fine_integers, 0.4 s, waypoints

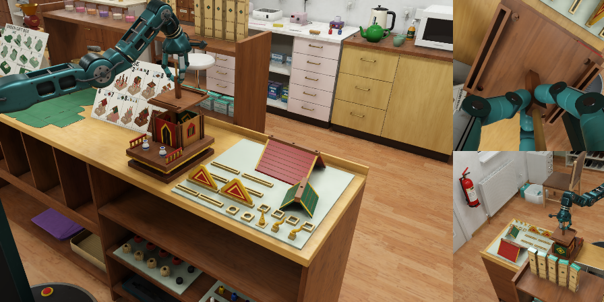R 441 515 1168, 0 0 -100, -33 -94 0, 8, tips 0 -6 151, 14 8 152, -13 7 152. Base. Camera 974 -699 1627, -24 83 -50, 96 29 2
44053,51476,116752,30954,-5254,75,832,0,-607,15133,1413,816,15208,-1299,750,15202,0,0,0

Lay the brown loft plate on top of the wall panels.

44346,51430,116675,30965,-5260,-87,0,0,102,14733,-290,114,14307,403,149,14305,-188,0,-5
